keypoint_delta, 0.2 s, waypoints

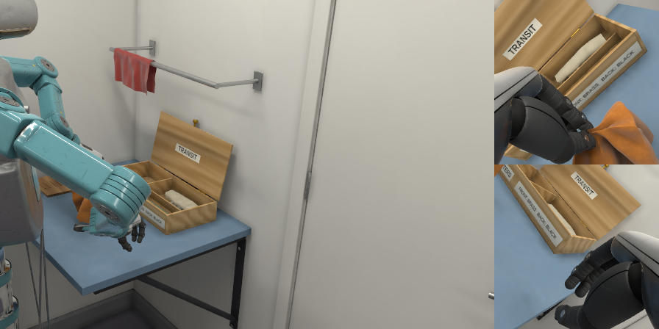R -258 773 1315, 11 94 32, 32 -34 89, 21, tips 15 28 124, 21 65 125, 4 65 125. L -443 709 1576, 1 100 1, -77 2 -63, 0, tips 16 -36 124, 21 -50 125, 4 -46 124. Base. Camera 1675, 3 36 93, 100 -9 0

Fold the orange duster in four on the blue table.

R500500500499501496502498504t500500500i500500500m500500500 L497507492497500498497500498t505462480i496527485m501511493 B500500500
